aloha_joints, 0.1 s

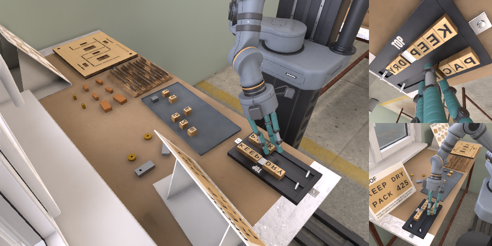R joints 65 -103 40 111 53 32 -24, 384 209 841, -7 45 -89, -2 -89 -45, 31. Torso joints 718. Base. Camera 948 441 1474, -48 -55 -69, -74 68 -3
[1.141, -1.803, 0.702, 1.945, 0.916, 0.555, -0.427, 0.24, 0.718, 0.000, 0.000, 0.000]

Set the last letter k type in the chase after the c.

[1.238, -1.916, 0.707, 1.952, 1.018, 0.470, -0.509, 0.20, 0.718, 0.000, 0.000, 0.000]
